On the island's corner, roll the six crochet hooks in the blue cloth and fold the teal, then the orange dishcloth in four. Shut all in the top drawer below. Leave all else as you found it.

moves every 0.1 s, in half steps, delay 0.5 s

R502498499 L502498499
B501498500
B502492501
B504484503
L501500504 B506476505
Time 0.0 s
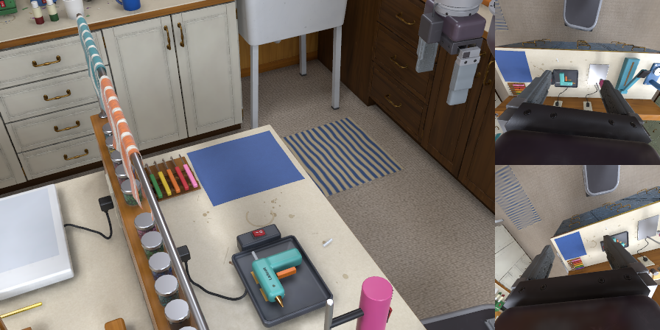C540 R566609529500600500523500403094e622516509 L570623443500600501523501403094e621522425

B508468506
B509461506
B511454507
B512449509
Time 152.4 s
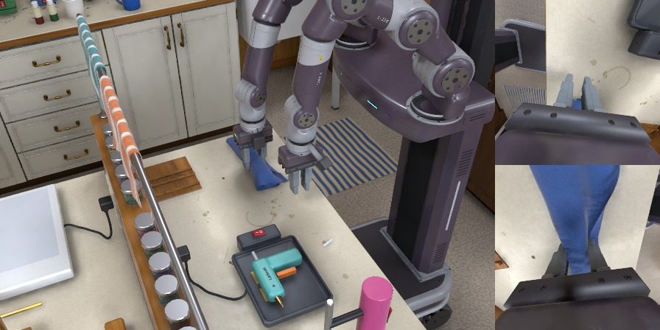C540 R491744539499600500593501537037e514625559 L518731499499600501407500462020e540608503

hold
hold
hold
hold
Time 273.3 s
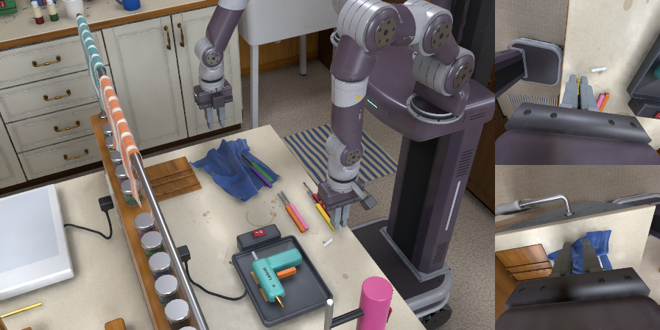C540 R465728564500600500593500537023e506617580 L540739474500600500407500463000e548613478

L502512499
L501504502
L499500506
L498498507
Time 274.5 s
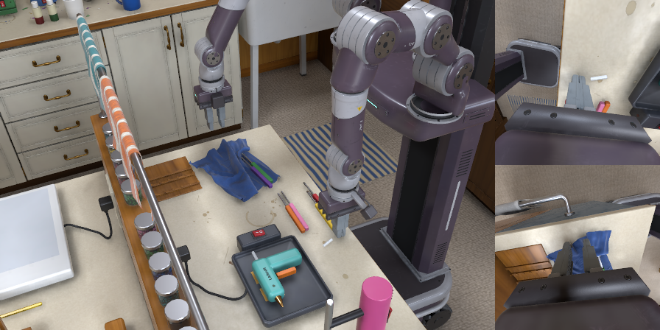C540 R465728564500600500593500537023e505617580 L540744474500600500407500463000e546618478

L493498526e489502522
Le492502512
L501500507
hold
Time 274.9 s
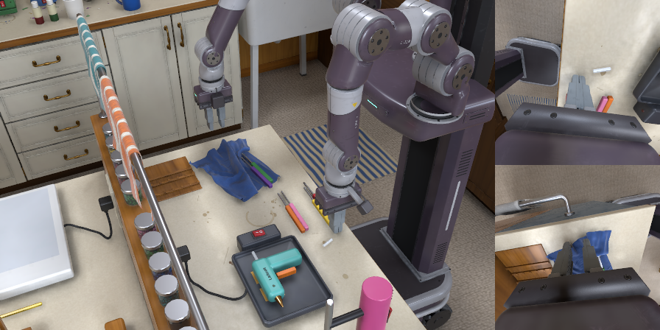C540 R465728564500600500593500537023e505617580 L538744477500600500407500463000e545618481

L503500500
hold
L502496499500500500507
L502486496
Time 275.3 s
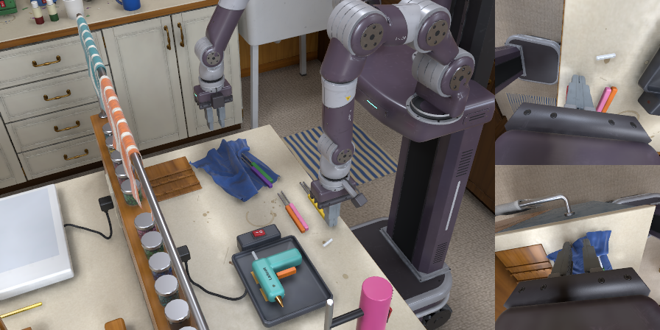C540 R465728564500600500593500537023e506617580 L536744482500600500407500463000e543618485

L504476492498500501509
Re500502500 L503474495e505478496
Re501502502 L502478499500498500503e496482495
L495486504500496500500
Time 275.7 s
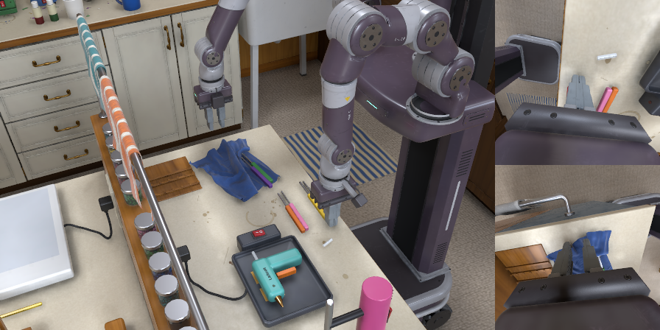C540 R465728564500600500593500537023e506617580 L536744482500600500407500463000e543617485

L490492510500496500503
L483492521500496500500
L475490530500494500503
L469492541500494500500
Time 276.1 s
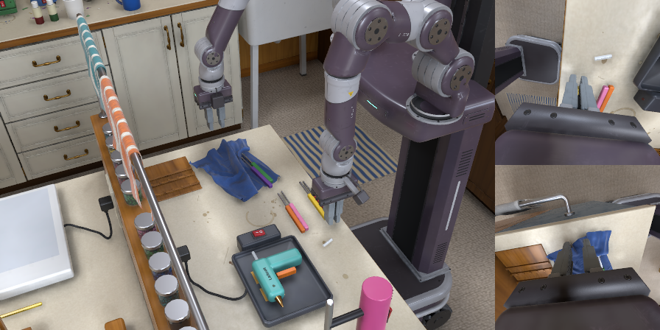C540 R465728564499600500593500537023e506617580 L537739481500600500407500463011e544613485

L464494547500496500503
L459494554500496500500
L454494558500494500504
L452496562500494500500
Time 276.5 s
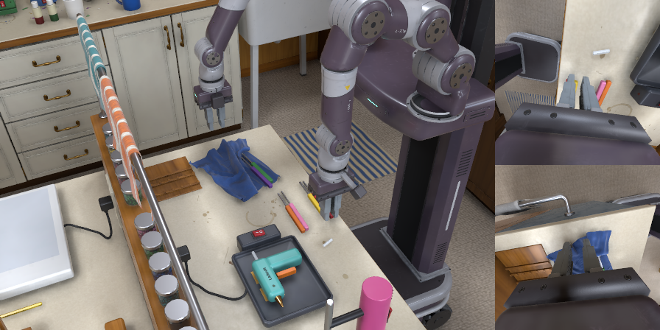C540 R465728564500600500593500537023e506617580 L534738484500600500408500460017e543611489

L449496564501496502503
L447496565501496502500
L449496564500494500503
L450496563500494500500
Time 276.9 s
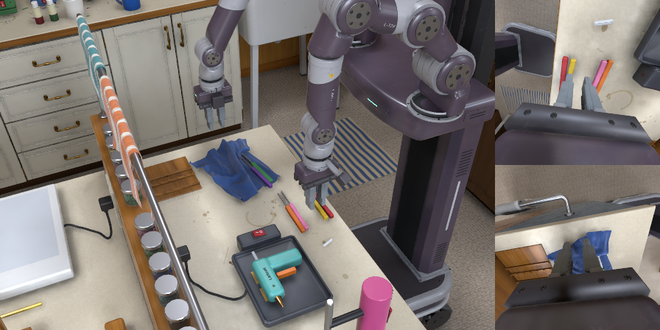C540 R465728564500600500593500537023e506617580 L525737494500600500410500456024e538611500

L452496559501496502503
L457498555501496502500
L460498550501494502503
L469498541501494502500
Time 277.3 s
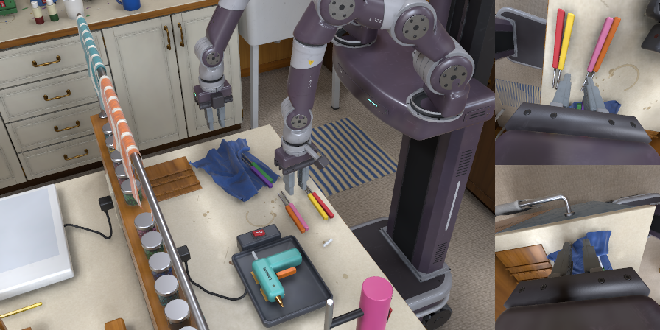C540 R465728564500600500593500537023e506617580 L514736508500600500412500453030e535613511

L473498534501496502500
L477500526
L483504521
L487508516
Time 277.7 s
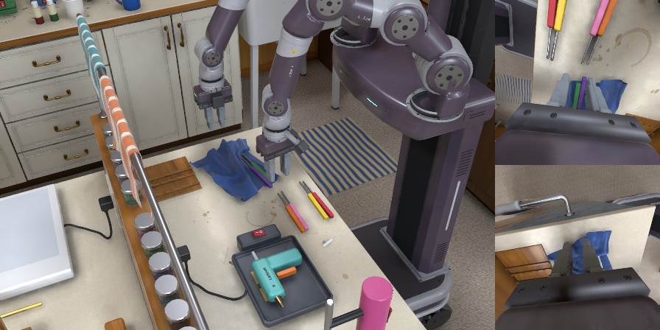C540 R465728564500600500593500537023e506617580 L505735519500600499413500450033e533615518

L487510516
L490512513
L493512511
L497508505500498500500
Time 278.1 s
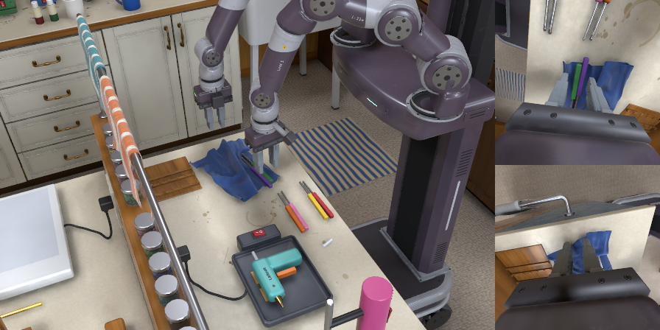C540 R465728564500600500593500537023e506617580 L498736528500600500415500447036e531618524

hold
hold
hold
hold
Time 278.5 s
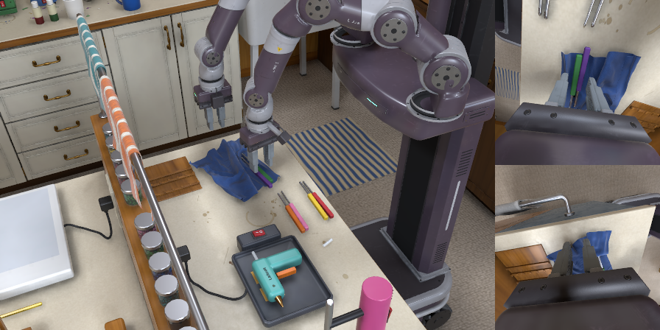C540 R465728564500600500593500537023e506617580 L495738531500600500415500447036e529621525

hold
L503500497
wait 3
L502504499
L502510499500502500497
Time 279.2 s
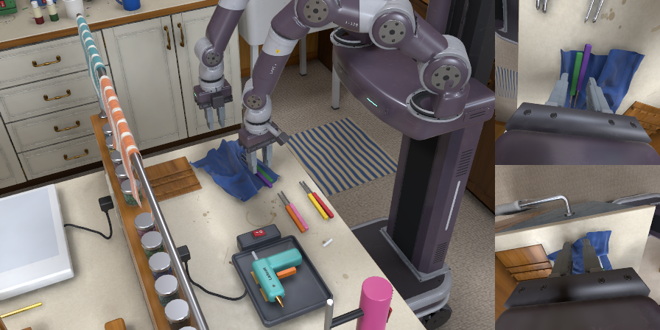C540 R465728564500600500593500537023e506617580 L494739531500600500415500447036e529622526

L503512500
L501512502
L500512500
L500510500
L503506500
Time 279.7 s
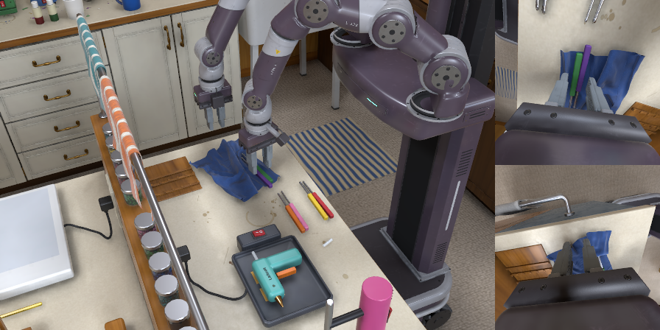C540 R465728564500600500593500537023e506617580 L494740531500600500415500447036e529623526

hold
hold
hold
L502498499501500502496
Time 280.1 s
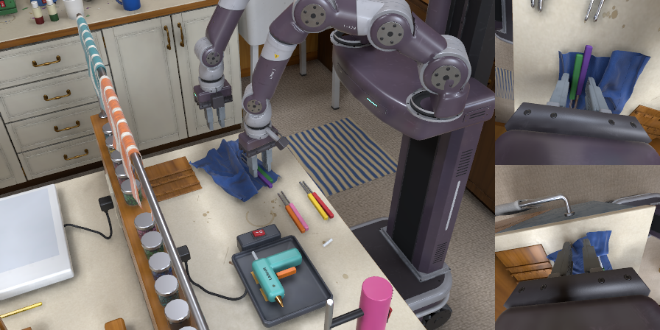C540 R465728564500600500593500537023e506617580 L494743531500600500415500447033e528625526

L502500499
hold
hold
hold
L503498500500500500496
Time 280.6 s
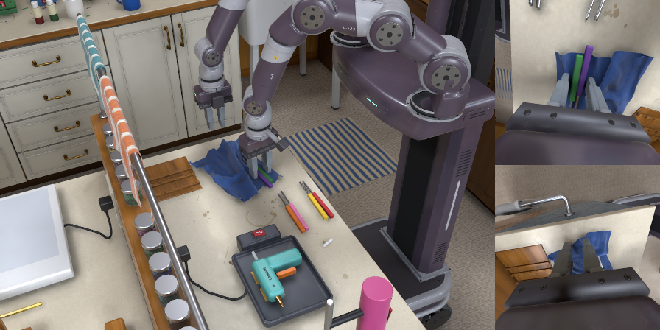C540 R465728564500600500593500537023e506617580 L494744531500600500415500447033e528625526

hold
L502498499500500500496
hold
L502498499500500500496
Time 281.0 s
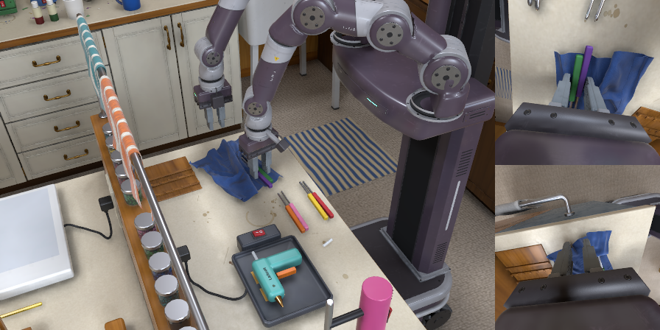C540 R465728564500600500593500537023e506617580 L494744531500600500415500447029e527626526

L503498500
hold
hold
hold
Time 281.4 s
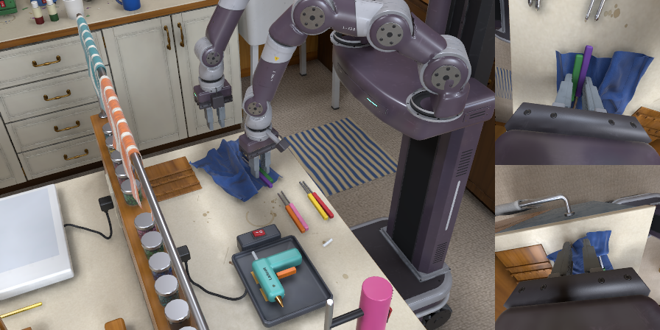C540 R465728564500600500593500537023e506617580 L494744531500600500415500447023e527626526

hold
L503488497
L503476497
L505472496500498500500
L505474493
L507480489
L506486488
L506492482500504500500
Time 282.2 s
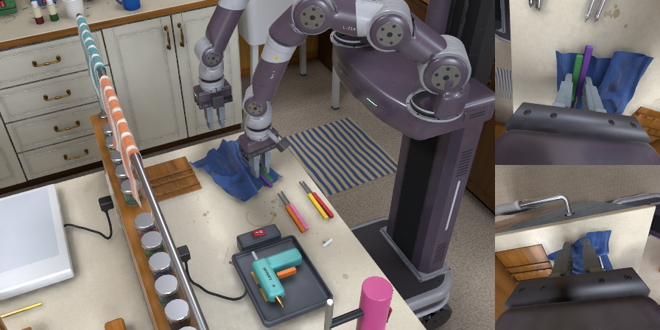C540 R465728564500600500593500537023e506617580 L495742531500600500415500447022e528624525

L509496473500506500500
L513496459500508500500
L514496448500508500500
L516498436498508501500
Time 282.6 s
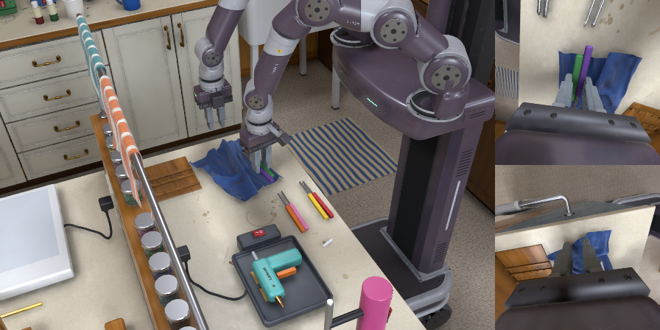C540 R465728564500600500593500537023e506617580 L495738530500600500415500447022e530620524

L516498428498508501500
L518496427500508500500
L518498427499506498500
L515498432499508498500
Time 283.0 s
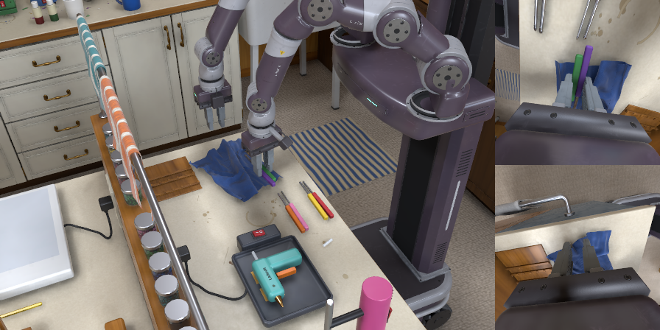C540 R465728564500600500593500537023e506617580 L497737523500600501413500451022e530618518

L514498438498508501500
L513498449498508501500
L512498460499506498500
L507500471499504498500
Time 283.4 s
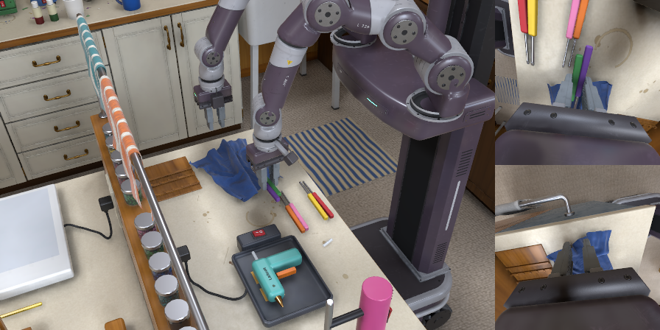C540 R465728564500600500593500537023e506617580 L500737507499600501410500456022e532617508

L507506479
L506512485
L506516488
L505518491
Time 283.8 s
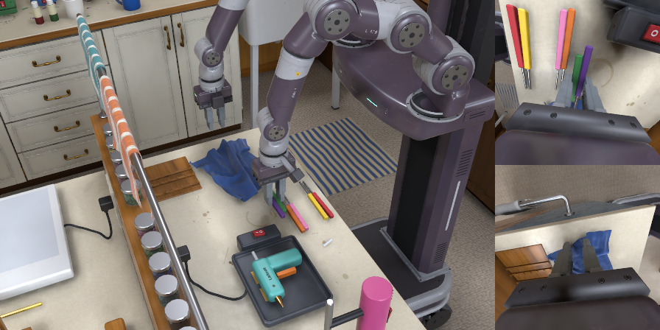C540 R465728564500600500593500537023e506617580 L503737496499600500408500461022e533617501

L505518493
L503512497
hold
hold
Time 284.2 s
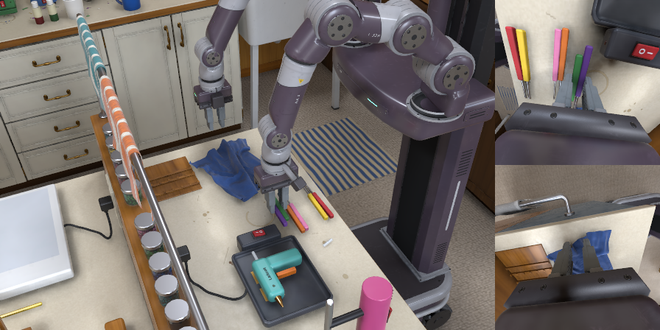C540 R465728564500600500593500537023e506617580 L504739490500600500407500462022e533619497

hold
hold
hold
L500498500
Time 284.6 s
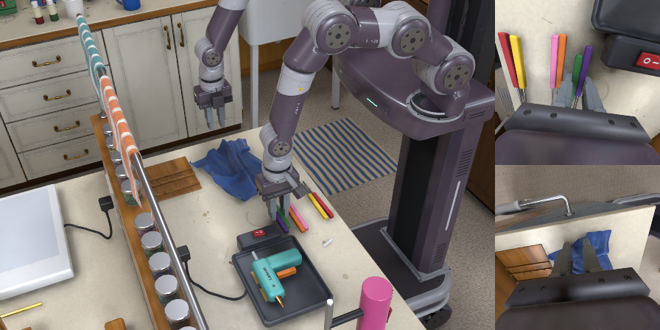C540 R465728564500600500593500537023e506617580 L504742489500600500407500462022e532622496

hold
L501498502
hold
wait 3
L502502499
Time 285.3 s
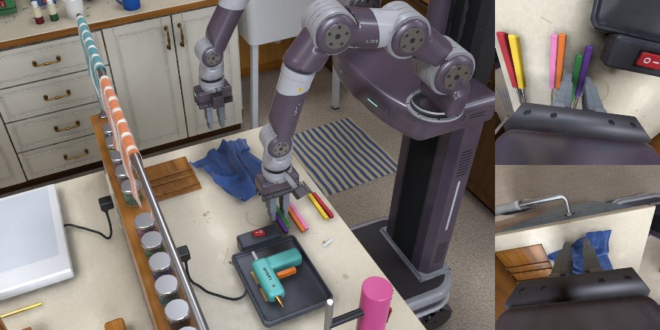C540 R465728564500600500593500537023e506617580 L504742489500600500407500462022e532622496

L503506500
L503506500
L501506502
L503506500
L503504500
L503498500
hold
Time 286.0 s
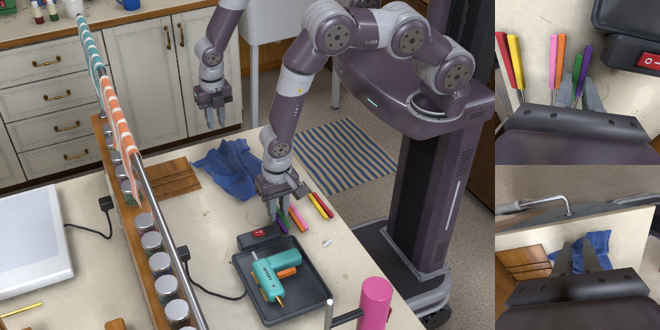C540 R465728564500600500593500537023e506617580 L504743489500600500407500462022e531623496

hold
hold
hold
hold
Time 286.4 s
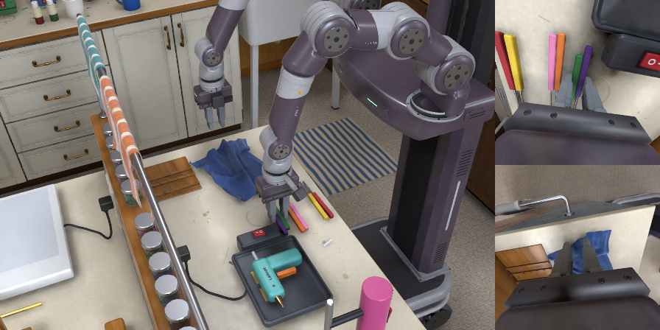C540 R465728564500600500593500537023e506617580 L504744489500600500407500462022e531623496

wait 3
L503498500501502502510
L503498500501502502506
L503496500
R506500501 L501486502
R510502500500500500497 L500476503
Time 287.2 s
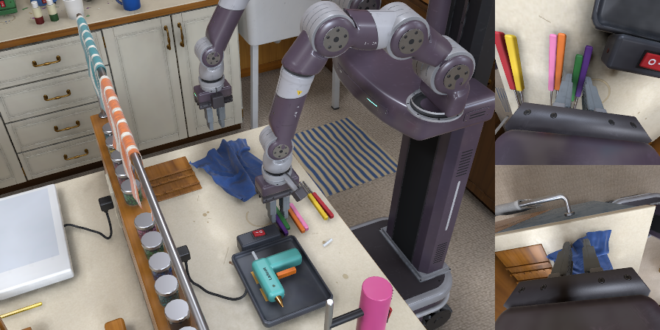C540 R465728564500600500593500537023e506617580 L504744489500600500407500462022e531623496

R514502499 L501470504
R518504501 L501470507500498500500
R521506501500498500500 L500480516500494500500
R521506501500496500500 L502490524500492500497
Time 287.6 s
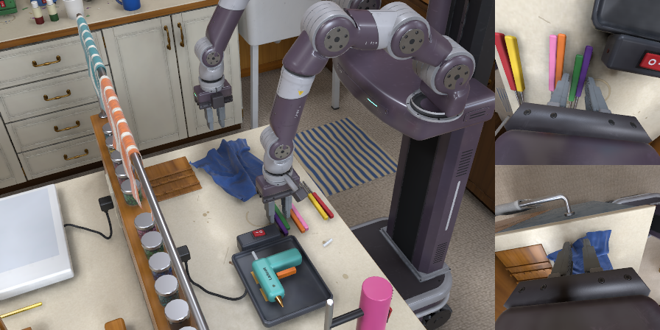C540 R465728564500600500593500537023e506617580 L504744489500600500407500463032e531623496

R521506501500494500500 L500494538500490500500
R525508503 L500496551500490500500
R527508502500496500500 L502498563500490500500
R528508503500494500500 L501498568500490500500
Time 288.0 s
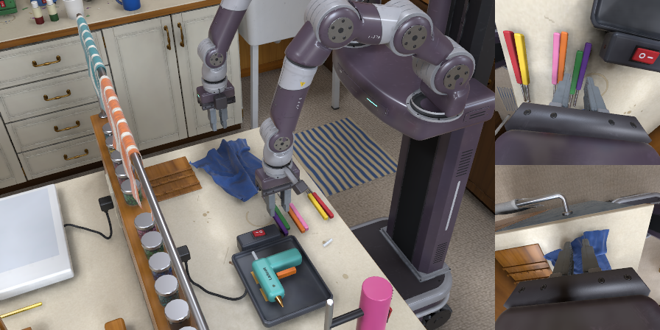C540 R468730564500600500593500537020e507616580 L504738490499600500408499462028e534618498

R527510502 L501496571500488500500
R527510502500496500500 L501496571500488500497
R524510501500494500500 L500498567501490502500
R522512502 L500498561503490500500
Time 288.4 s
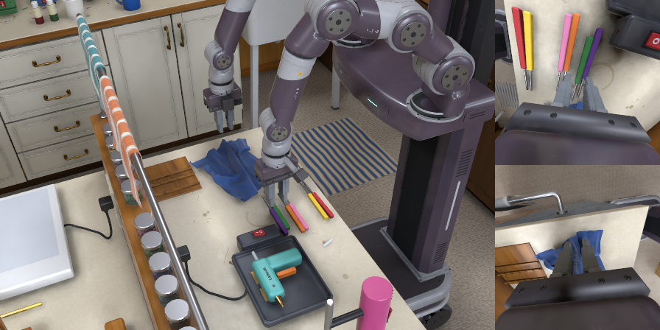C540 R473732564500600500591500540020e508616579 L504737500499600500411500455025e533617505

R520512502499496498500 L502498550502490499500
R516512500500496500500 L501498540500490500500
R512514498 L500504528501494502500
R509514498500498500500 L501510520
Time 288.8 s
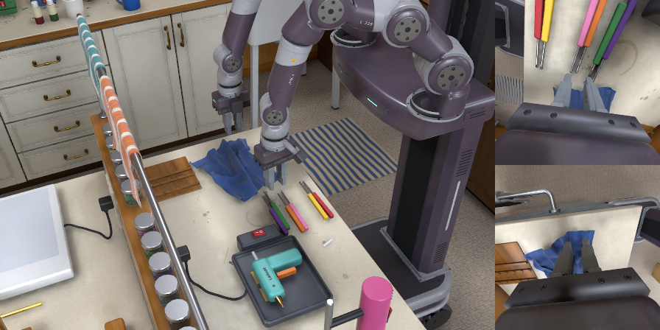C540 R478734565499600500590500544020e509616579 L504737515500600499415499448022e533616516

R507516499 L503516513
R506516501 L503518507
R504510499 L503512503
hold
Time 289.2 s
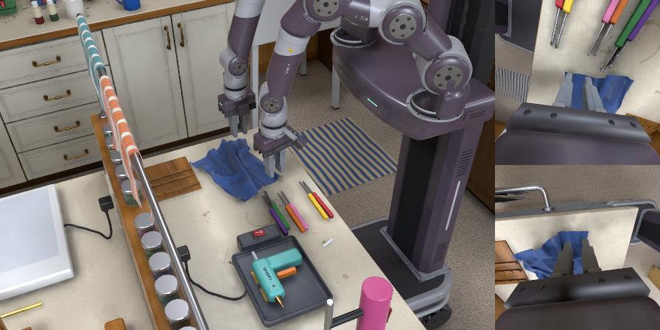C540 R482737565500600500588500547020e509617578 L504737525500600499419499442022e533617522

hold
L503498500
hold
R501504502 L501504502
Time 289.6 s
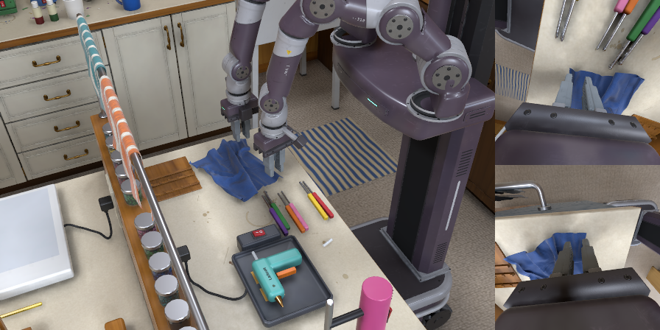C540 R483740565500600500588500547020e508620577 L504740528500600500419500441022e531619523

R503510500 L501510502
R503514500 L503514500499498498500
R502512499 L503512500
R502506499500502500500 L503506500
hold
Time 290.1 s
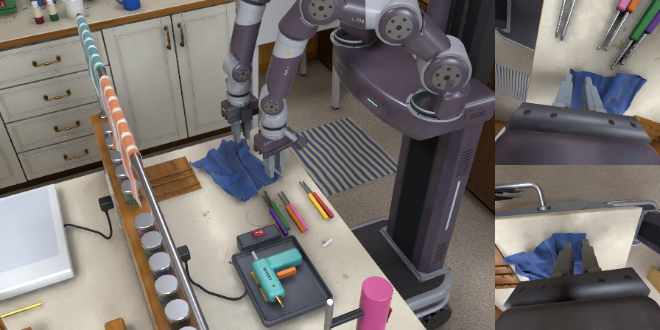C540 R483741565500600500588500547020e508620577 L504741528499600500419500442022e531620524

R503498500
L502498499
hold
hold
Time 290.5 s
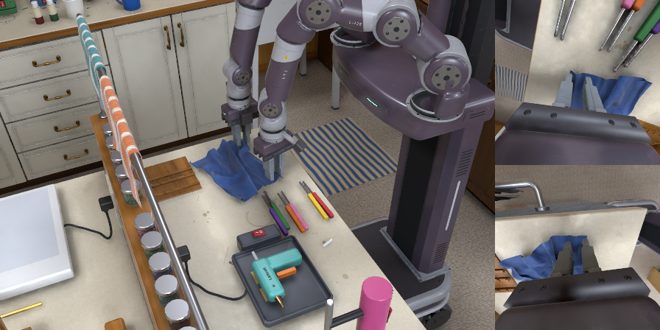C540 R483744565500600500588500547020e507623576 L504744528500600500419500441022e530622524

hold
R502500499 L503500500
R503502500 L503502500
R503504500 L502504499
L502504499
R502502499
R502502499 L503502500500500500497
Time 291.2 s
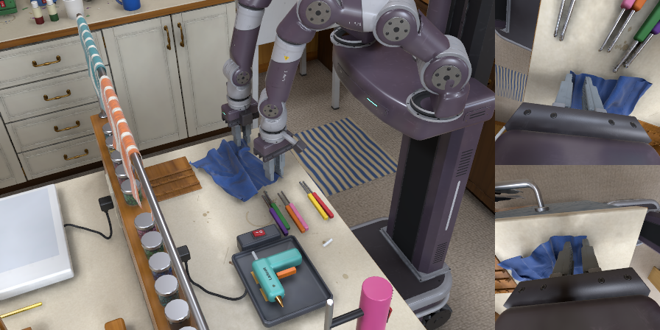C540 R483744565500600500589500546020e507623576 L504744528500600500419500441022e530622524

R502502499 L503502500500500500496
R500504500 L503502500500500500508
L502502499500500500503
hold
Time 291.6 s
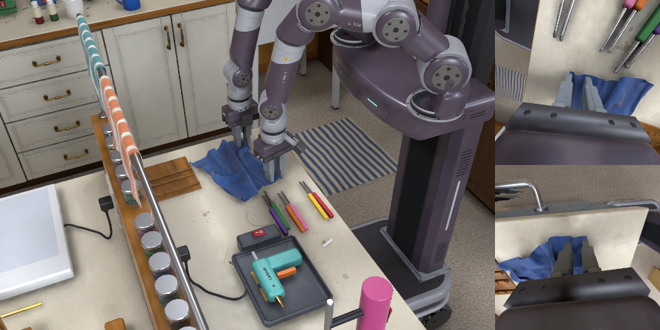C540 R483745565500600500589500546020e507623576 L504745528500600500419500441022e530623524

hold
hold
hold
R502504499500500500497 L502502499500500500496
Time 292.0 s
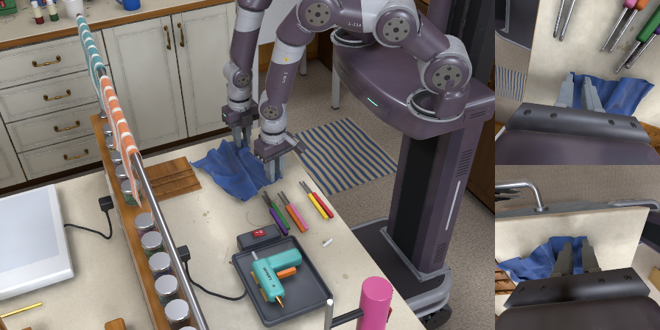C540 R483745565500600500589500546020e507624576 L504745528500600500419500441020e529623524

R500502500 L500502500
R500502500500500500497 L499502498500500500494
R499502498
R499502498500500500497 L500502497500500500496
L499502496
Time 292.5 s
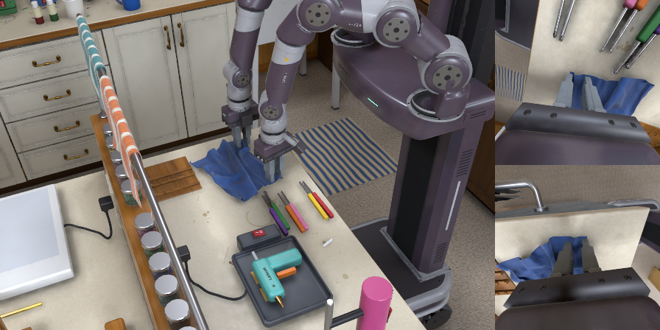C540 R483745565500600500589500546017e506624576 L504745528500600500419500441021e529623524

R499502498500500500497 L499502496500500500497
L499502498
R499502498500500500497 L499502498500500500497
hold
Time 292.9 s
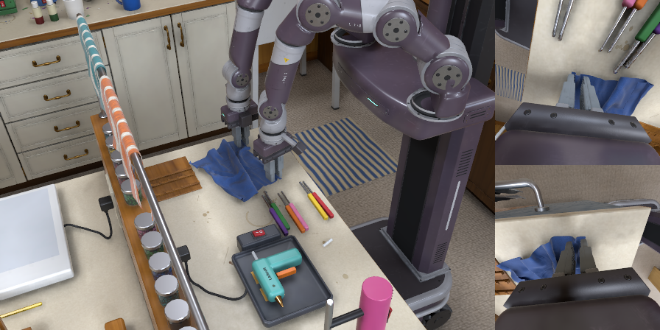C540 R482745565500600500589500546011e506624576 L503745528500600500419500441011e529623524

R499502498498500501504 L500502497500500500504
L499502496
R499504498500500500497 L497502497500500500497
R499502498
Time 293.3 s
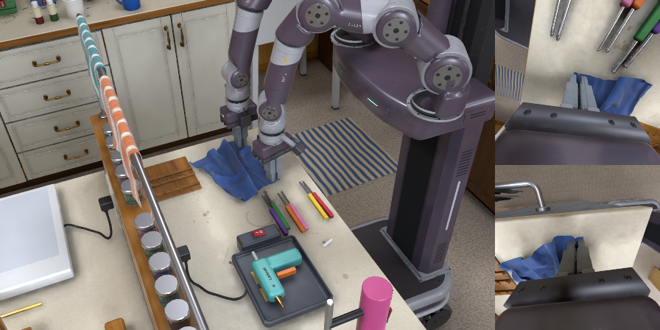C540 R482745564500600500589500546002e506624576 L503745527500600500419500441002e529624523

R499502498 L500504497
R499502498500500500504 L500502497500500500504
hold
hold
